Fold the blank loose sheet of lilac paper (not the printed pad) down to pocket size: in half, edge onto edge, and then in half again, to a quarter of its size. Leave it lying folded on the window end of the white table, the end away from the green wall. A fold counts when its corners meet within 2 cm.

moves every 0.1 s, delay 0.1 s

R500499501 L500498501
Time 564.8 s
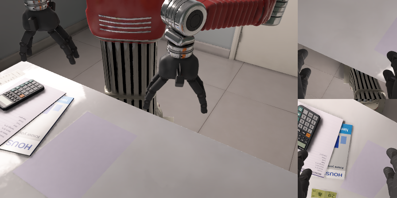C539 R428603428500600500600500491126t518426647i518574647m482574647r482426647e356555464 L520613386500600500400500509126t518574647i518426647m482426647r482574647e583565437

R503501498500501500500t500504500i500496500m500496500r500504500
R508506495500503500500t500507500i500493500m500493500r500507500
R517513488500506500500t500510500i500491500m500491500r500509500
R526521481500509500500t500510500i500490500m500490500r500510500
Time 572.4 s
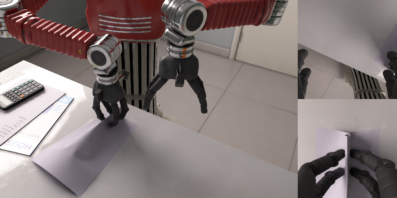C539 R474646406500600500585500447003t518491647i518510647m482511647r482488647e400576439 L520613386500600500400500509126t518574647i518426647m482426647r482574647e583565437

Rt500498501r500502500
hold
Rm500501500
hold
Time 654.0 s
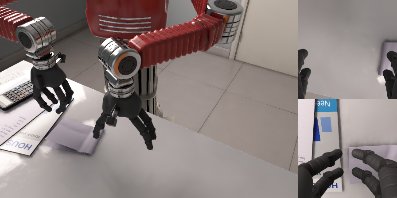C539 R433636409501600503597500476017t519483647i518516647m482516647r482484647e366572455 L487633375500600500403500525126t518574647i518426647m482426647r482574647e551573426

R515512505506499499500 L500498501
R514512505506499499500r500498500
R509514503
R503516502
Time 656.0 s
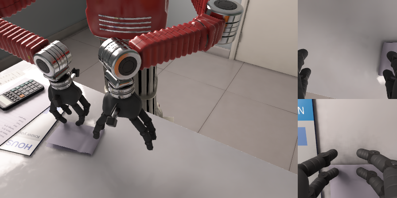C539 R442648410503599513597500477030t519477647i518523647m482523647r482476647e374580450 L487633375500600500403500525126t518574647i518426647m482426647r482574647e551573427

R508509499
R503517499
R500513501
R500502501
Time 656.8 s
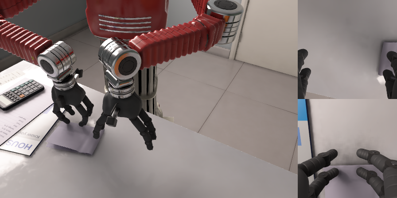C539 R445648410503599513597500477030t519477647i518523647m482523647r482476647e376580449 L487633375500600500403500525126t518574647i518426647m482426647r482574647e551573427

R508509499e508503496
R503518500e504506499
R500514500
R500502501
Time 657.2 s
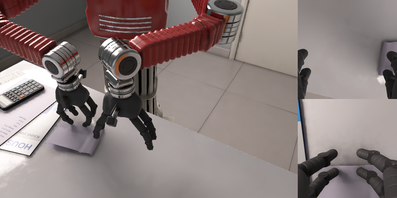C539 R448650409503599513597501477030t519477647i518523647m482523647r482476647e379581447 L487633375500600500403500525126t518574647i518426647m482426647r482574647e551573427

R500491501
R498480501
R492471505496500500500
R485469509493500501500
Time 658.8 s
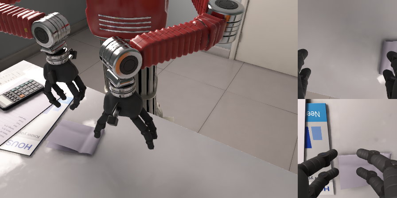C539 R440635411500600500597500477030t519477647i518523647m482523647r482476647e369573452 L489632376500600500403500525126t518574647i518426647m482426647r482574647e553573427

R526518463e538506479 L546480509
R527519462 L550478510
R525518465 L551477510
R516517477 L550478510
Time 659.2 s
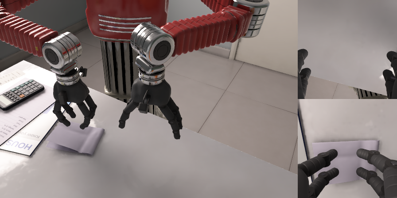C539 R451642397500600501597500477030t519477647i518523647m482523647r482477647e384576444 L507624379500600499403500525126t518574647i518426647m482426647r482574647e571570431

R508516489 L551478510
R503514499499499500500 L551478510
R502512504499497500500 L550478510e534489522
R506507510499491500500 L550479510
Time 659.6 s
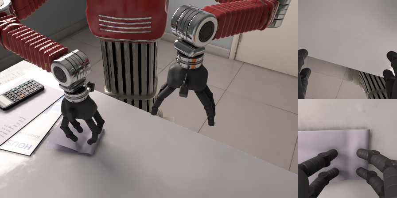C539 R455649390500600500597500477030t519477647i518523647m482523647r482477647e392580442 L528616383500600499403500525126t518574647i518426647m482426647r482574647e587566439

R510502516500486500500 L546480510
R512500521500482500500 L534485507
R513500522500481500500t500500499 L520491504
R513500522500480500500 L508495502
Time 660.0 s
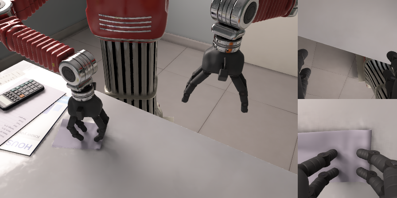C539 R459651396500600500600500495031t519476647i518523647m482523647r482476647e392581442 L547608386500600499403500525126t518574647i518426647m482426647r482574647e599563448

R513500522500480500500
R514500523500480500500i500501500e502498498
R514500523500480500500
R514500522501480500500
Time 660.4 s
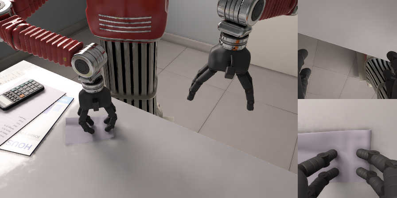C539 R464651405500600499597500524030t519476646i518523646m482523647r482476647e392580442 L549608387500600500403500525126t518574647i518426647m482426647r482574647e600563449

R514500523501480500500m500501500
R513500523500480501500
R513500522500481501500
R513500522500480500500t499501501
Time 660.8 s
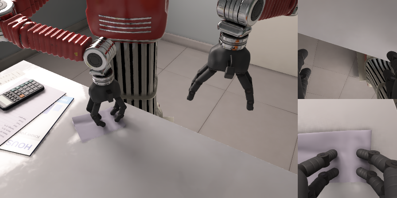C539 R470651414500600500586500551030t519476646i518523646m482523646r482476647e394580441 L549607387500600500403500525126t518574647i518426647m482426647r482574647e600563449

R514500523500480500500i500502501
R514500523500480500500
R514500522501480500500
R513500521501483500500m500501501e508498498
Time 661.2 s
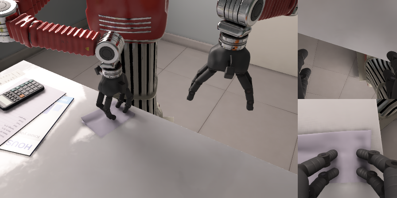C539 R476651423500600499568500573030t518477647i518523646m482524646r482477647e396580440 L549608387500600500403500525126t518574647i518426647m482426647r482574647e600563449

R512500521500486500500t501500500e511496497
R511500519500491500500i500502501e509499498
R509500516
R507500512t500500499
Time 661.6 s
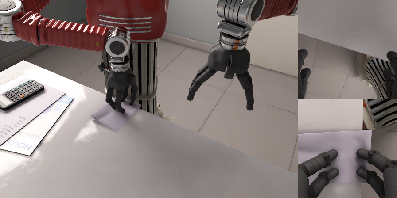C539 R481651431500600500552500585030t518477647i518523647m482523647r482477647e400579439 L549608387500600500403500525126t518574647i518426647m482426647r482574647e600563449

R505500509i500501500
R503500505i500499499m500499499
hold
hold
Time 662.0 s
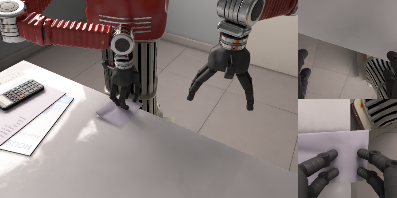C539 R483651434500600500552500586031t518477646i518524647m482524647r482477646e402580439 L549608386500600500403500525126t518574647i518426647m482426647r482574647e600563449

R501500502500501500500
R502500503500502500500
R502500505499503501500
R502500505497502502500
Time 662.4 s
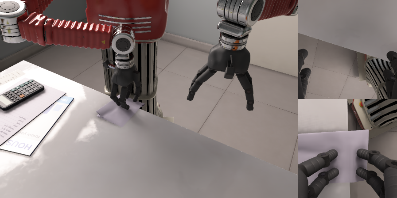C539 R484651435500600499553500585031t518477646i518524646m482523646r482477646e402580439 L549608386500600500403500525126t518574647i518426647m482426647r482574647e600563449

R502502504492501505500t500499500
R502503504488501508500t500499501
R502503504486501509500
R502504503485500510500
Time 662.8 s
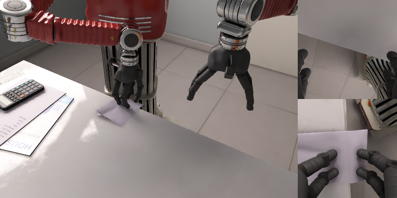C539 R484652436492599487554515583031t518476647i518523646m482523646r482476647e407579438 L549608387500600500403500525126t518574647i518426647m482426647r482574647e600563449

R502504503485500510500
R502504503486500510500t500501500
R501503502489501508500
R500502501491501506500
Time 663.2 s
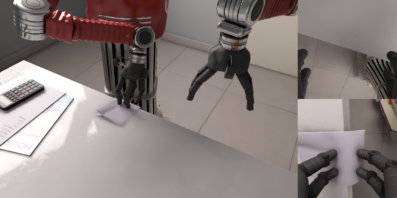C539 R485654437479592467550539577031t518476647i518523646m482523646r482476647e419577437 L549608386500600500403500525126t518574647i518426647m482426647r482574647e600563449

hold
Rr500501500
R500499500500500500500
Rr500501500
Rt500500499
hold
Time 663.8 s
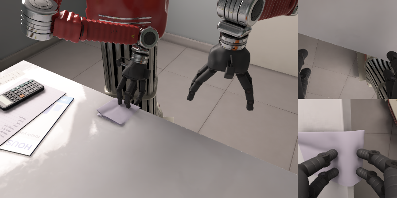C539 R485654437475589462549546575031t518477647i518523646m482523646r482476647e424577437 L549608386500600500403500525126t518574647i518426647m482426647r482574647e600563449

R500499501501500499500
R499497500505500497500r500501500
R499496499510500494500
R498495498514500491500r500502500
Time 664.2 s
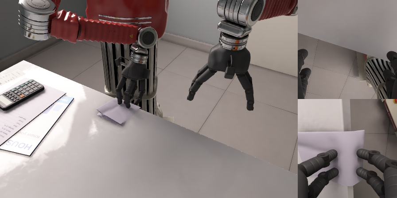C539 R484654437478591466550541577031t518476646i518523646m482523646r482476647e422577437 L549608386500600500403500525126t518574647i518426647m482426647r482574647e600563449

R498495498516500489500
R498495498516500489500
R498495497516500490500
R494496492514500491500
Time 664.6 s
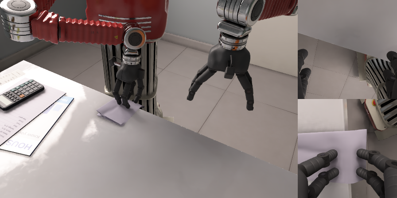C539 R484652436492599487554515583031t518477646i518523646m482523646r482477647e410578438 L549608386500600500403500525126t518574647i518426647m482426647r482574647e600563449

R490497487510500493500
R485498480506500496500
R481499474r500499500e484496503
R479499471t500500501r500498500
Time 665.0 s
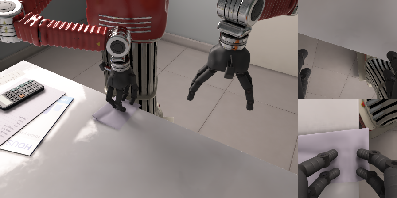C539 R480651430500600500555499584031t518477646i518524646m482523646r482478646e400580440 L549608387500600500403500525126t518574647i518426647m482426647r482574647e600563449

R478500470
R479499470
R479499470m500500501r500498501
R479499470
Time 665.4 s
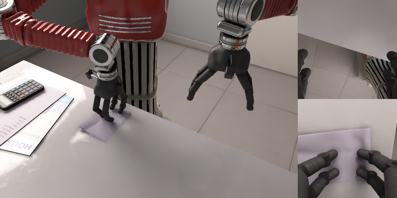C539 R471651417500600501555499584031t518477647i518524646m482523646r482477646e394579441 L549608386500600500403500525126t518574647i518426647m482426647r482574647e600563449

R480497473r500499500
R487490482
R493481492i500499501
R490475495
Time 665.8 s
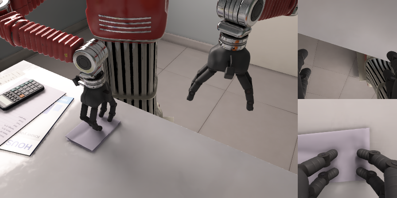C539 R464649407500600501555499584031t518477647i518524646m482523647r482476647e391578442 L549608386500600500403500525126t518574647i518426647m482426647r482574647e600563449

R482475494e486484504
R469476490e478484508
R458476486i500500499e473486511
R454478486e472489513
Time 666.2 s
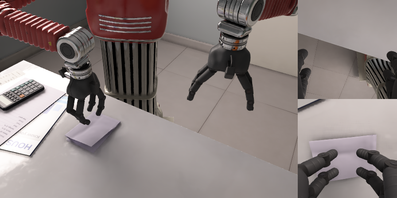C539 R454639404500600500555500584030t518477647i518523647m482523647r482476647e385572444 L549608386500600500403500525126t518574647i518426647m482426647r482574647e600563449

R457479486
R472485491
R488493497
R497498500
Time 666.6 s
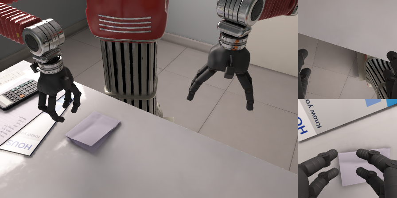C539 R440633399501600500555500584030t518477647i518523646m482523647r482476647e375568449 L548607386500600500403500525126t518574647i518426647m482426647r482574647e600563449

hold
hold
hold
R506502501500499500500t500499499i500502500m500501499r500499500
R511506500t500495499i500505500m500505499r500496500
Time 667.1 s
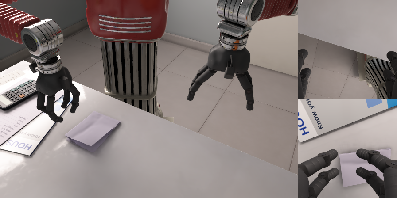C539 R439632399500600500555500584030t518477647i518523646m482523647r482476647e374568449 L549608386500600500403500525126t518574647i518426647m482426647r482574647e600563449

R516509499500498500500t500492500i500508500m500508500r500492500
R518511499t500490500i500510500m500511500r500490500
R520512499499498500500t500490500i500511500m500511500r500490500
R520512499500498500500t500493500r500493500
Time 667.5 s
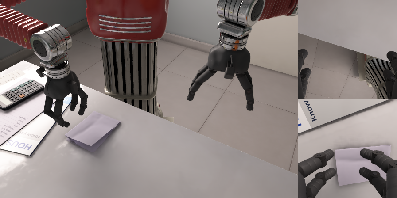C539 R445636398500600500553499585045t518469646i518531646m482530647r482469647e379570446 L549608386500600500403500525126t518574647i518426647m482426647r482574647e600563449

R520512499500497500500i500504500
R519512499
R517511499499498500500
R516511499e514504495
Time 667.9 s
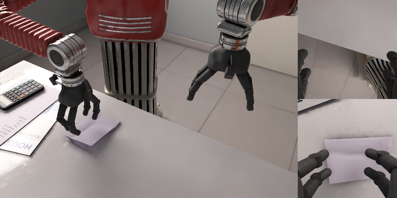C539 R453642397500600500550500587059t518462646i518538646m482538646r482463647e386574443 L549608386500600500403500525126t518574647i518426647m482426647r482574647e600563449

R511512500500499500500
R504511500
R500512501
R500511501
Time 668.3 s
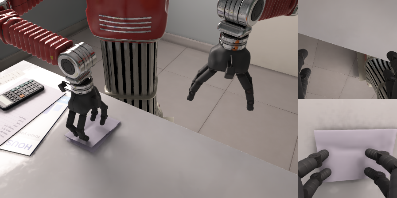C539 R458648397500600500549500587059t518462646i518538646m482538646r482462647e390576442 L549608386500600500403500525126t518574647i518426647m482426647r482574647e600563449

R500509501
R500505501
hold
R500501501
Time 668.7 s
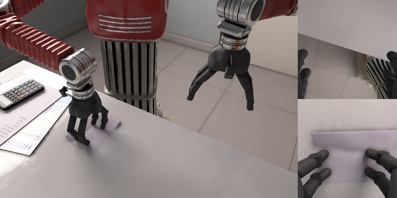C539 R458651397500600500549500587059t518462646i518538646m482538646r482463646e391578442 L549608387500600500403500525126t518574647i518426647m482426647r482574647e600563449

Rr500499500
hold
Rt500508500i500492500m500491500r500508500
hold
Rt500507500
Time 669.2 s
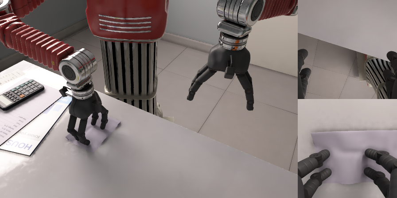C539 R458651397500600500549500587054t518466647i518536646m482535646r482464646e391578442 L549608387500600500403500525126t518574647i518426647m482426647r482574647e600563449

hold
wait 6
R499499501t500495500i500503500m500505500r500497500
R499497501t500491500i500507500m500510500r500492500
R500493501t500486500i500511500m500514500r500488500
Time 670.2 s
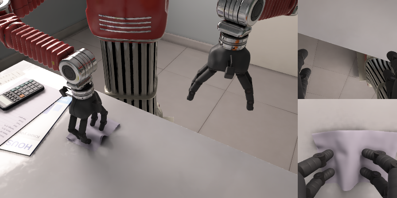C539 R458651397500600500549500587047t518469647i518532646m482531646r482468646e391578442 L549608386500600500403500525126t518574647i518426647m482426647r482574647e600563449

R500488501t500492500r500490500
R500481501t500498500i500504500m500503500r500496500
R498477501i500500501r500501500
R486473501i500499500m500498500r500502500
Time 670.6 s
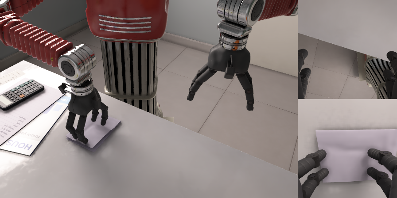C539 R458647397500600500549500587068t518458647i518542646m482543646r482457647e390576442 L549608386500600500403500525126t518574647i518426647m482426647r482574647e600563449

R473471502e477483508
R463470502e470481512
R462472503
R473480502
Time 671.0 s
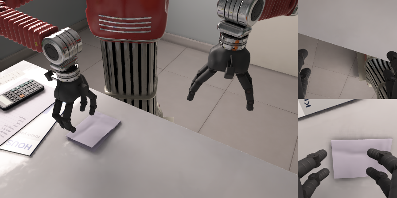C539 R448636397500600500549500587066t518459647i518541647m482541646r482459647e382569445 L549608386500600500403500525126t518574647i518426647m482426647r482574647e600563449

R488491501
R498498501
hold
hold
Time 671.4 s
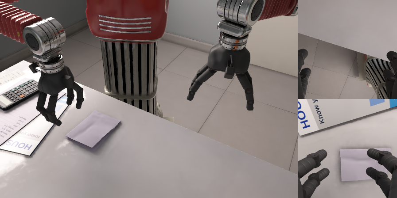C539 R441631397500600500549500587066t518459647i518541646m482541646r482459647e376567448 L549608386500600500403500525126t518574647i518426647m482426647r482574647e600563449

R502494504t500498500i500502500m500502500r500498500
R505488507t500495500i500505500m500505500r500495500
R508480512t500492500i500509500m500508500r500491500
R510473517t500490500i500510500m500510500r500490500
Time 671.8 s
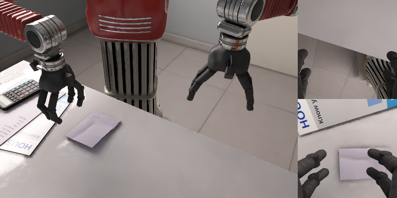C539 R442629399500600500548500588070t518457647i518543647m482543646r482457647e376566448 L549608386500600500403500525126t518574647i518426647m482426647r482574647e600563449

R511469520t500493500
R512468520
R511472518
R509477515e501486501
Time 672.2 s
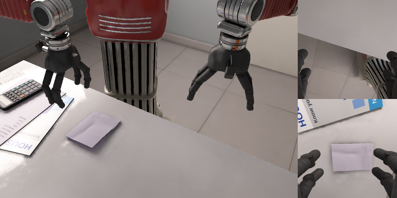C539 R446618406500600500549500587089t518447647i518552647m482552647r482448647e376561448 L549608386500600500403500525126t518574647i518426647m482426647r482574647e600563449

R506485509
R503491505
hold
hold
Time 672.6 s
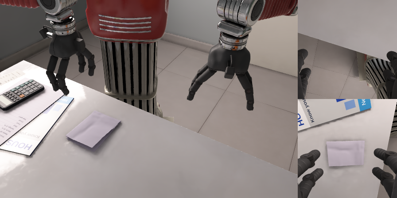C539 R449611410500600500549500587089t518447647i518552647m482553646r482448647e376557448 L549608387500600500403500525126t518574647i518426647m482426647r482574647e600563449

hold
hold
hold
hold
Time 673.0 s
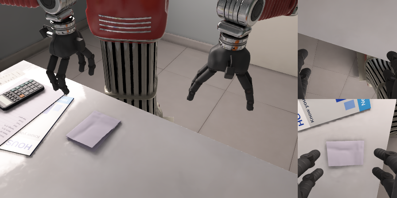C539 R449611410500600500549500587089t518447647i518552647m482553646r482448647e376557448 L549608386500600500403500525126t518574647i518426647m482426647r482574647e600563449

hold
hold
hold
hold
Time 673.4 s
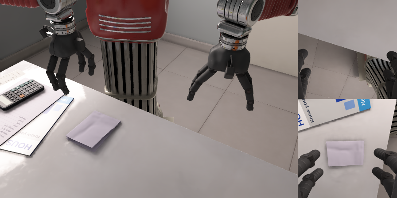C539 R449611410500600500549500587089t518447647i518552647m482553646r482448647e376557448 L549608386500600500403500525126t518574647i518426647m482426647r482574647e600563449

done
